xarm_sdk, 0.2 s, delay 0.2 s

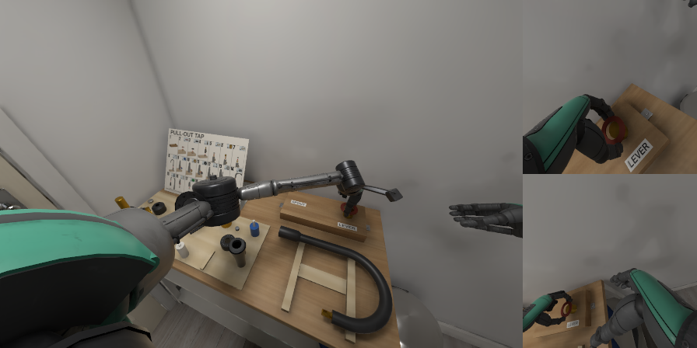R 624 -204 971, -8 86 -50, 91 -15 -40, 96, tips 15 -12 123, 21 106 124, 4 106 125, -13 107 122, -28 104 102. L 630 34 870, 0 0 -100, -99 10 0, 49, tips 15 -14 124, 24 -78 125, 7 -78 125, -10 -43 56, -22 -42 51. Base. Head 32 31. Camera 119 48 1340, 67 46 -59, 53 -84 -5
right.set_servo_cartesian([623.7, -204.4, 971.4, -141.7, -50.3, 49.4])
right.set_gripper_position(850)
right.move_thumb(15.0, -12.0, 123.1)
right.move_index(21.1, 105.6, 124.2)
right.move_middle(4.0, 106.3, 125.3)
right.move_ring(-12.5, 106.7, 121.6)
right.move_little(-28.1, 104.4, 102.2)
left.set_servo_cartesian([630.4, 34.2, 870.3, 179.9, -0.1, -95.9])
left.set_gripper_position(433)
left.move_thumb(15.1, -14.1, 124.3)
left.move_index(23.7, -77.7, 125.1)
left.move_middle(7.0, -78.2, 125.1)
left.move_ring(-10.2, -42.8, 56.1)
left.move_little(-21.9, -41.8, 50.6)
base.move(0.0, 0.0, 0.0)
head.move(32.4, 31.4)

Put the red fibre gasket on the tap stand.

right.set_servo_cartesian([623.7, -204.3, 971.3, -141.7, -50.3, 49.4])
right.move_thumb(14.9, -12.0, 123.1)
left.set_servo_cartesian([630.4, 31.4, 865.9, 180.1, 0.8, -95.8])
left.set_gripper_position(304)
left.move_thumb(16.0, -29.2, 122.2)
left.move_index(22.8, -70.5, 124.1)
left.move_middle(6.9, -70.1, 123.1)
left.move_ring(-10.6, -42.3, 55.8)
left.move_little(-21.5, -41.8, 50.5)
base.move(0.1, 0.0, 0.0)
